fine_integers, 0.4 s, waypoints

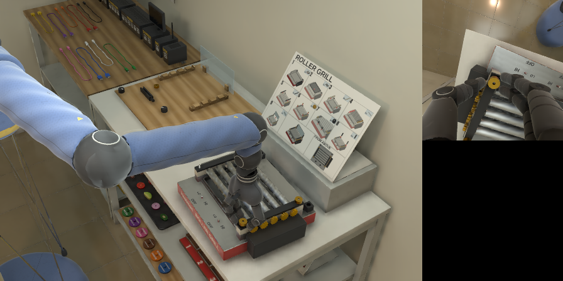R 563 -805 1020, 1 0 -100, -13 99 0, 28, tips 0 -26 176, 15 25 178, -15 25 178. Base. Camera -150 -1535 2160, 48 61 -63, 78 -62 0
56261,-80492,101951,-2105,31291,57,2848,0,-2630,17640,1517,2471,17821,-1517,2467,17788,0,0,0

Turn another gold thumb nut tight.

56404,-80345,101959,-13725,28165,0,2856,0,-2639,17636,1517,2458,17826,-1517,2419,17795,3,-2,5
